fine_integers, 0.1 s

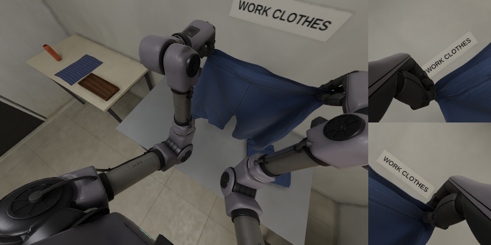R 609 -177 671, 64 9 -77, 76 11 64, 0, tips 14 39 125, 21 51 126, 5 50 126, -11 47 122, -28 48 110. L 611 172 671, 63 -9 -77, -76 11 -64, 0, tips 14 -39 123, 21 -50 126, 5 -49 125, -11 -47 122, -28 -49 109. Base. Head 31 63. Camera 214 33 935, 39 23 -89, 52 -85 0
60934,-17654,67080,17018,19567,7068,0,1359,3908,12476,2071,5081,12578,500,5023,12629,-1072,4678,12192,-2834,4844,10973,61051,17225,67139,-17028,19639,-7114,0,1439,-3914,12324,2065,-5009,12553,500,-4863,12539,-1073,-4688,12196,-2836,-4850,10949,0,0,0,5454,11013

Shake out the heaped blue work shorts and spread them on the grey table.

60935,-17696,67131,17008,19560,7061,0,2053,7882,10281,1870,2572,11272,500,3753,11926,-1083,4746,12187,-2877,4922,10971,61056,17265,67179,-17026,19630,-7101,0,2001,-7360,10472,1850,-2630,11294,500,-3692,11853,-1027,-4686,12196,-2860,-4840,10949,-17,0,0,5454,11013
